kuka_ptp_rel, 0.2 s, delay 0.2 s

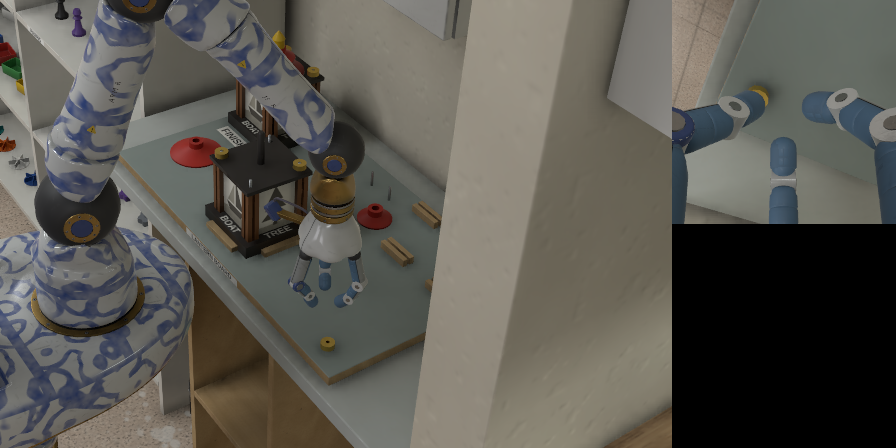R joints 20 12 -16 128 6 41 -38, 342 -189 99, 0 2 -100, 100 -4 0, 28, tips 0 -22 147, 18 11 146, -20 11 147. Torso joints 549. Base. Camera -397 -1144 1173, 49 62 -62, 81 -58 5

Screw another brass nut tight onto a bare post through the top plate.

PTP_REL {A1 0.97, A2 1.86, A3 0.38, A4 0.40, A5 0.89, A6 -2.17, A7 -1.56}
GRIP(27.8)
